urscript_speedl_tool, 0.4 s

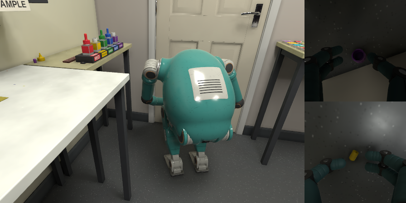R 427 1035 1330, 0 100 0, 16 0 -99, 31, tips 0 -25 129, 12 24 130, -12 24 130. L 185 993 1456, 4 100 6, -76 -1 65, 46, tips 0 32 145, 12 -31 146, -12 -31 146. Base. Camera 1056, 0 46 89, 100 -1 0

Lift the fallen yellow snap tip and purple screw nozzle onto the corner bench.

speedl(in_tool([-0.003, 0.002, -0.005, 0.00, 0.00, -0.64]), a=5) # right
rq_move(192) # right
set_thumb([0.000, 0.000, 0.000]) # right
set_index([0.000, 0.000, 0.000]) # right
set_middle([0.000, 0.000, 0.000]) # right
speedl(in_tool([-0.028, 0.014, 0.012, -0.03, -0.02, -0.54]), a=5) # left
rq_move(159) # left
set_thumb([0.000, 0.000, 0.000]) # left
set_index([0.000, 0.000, 0.000]) # left
set_middle([0.000, 0.000, 0.000]) # left
set_base([0.000, 0.000, 0.000])
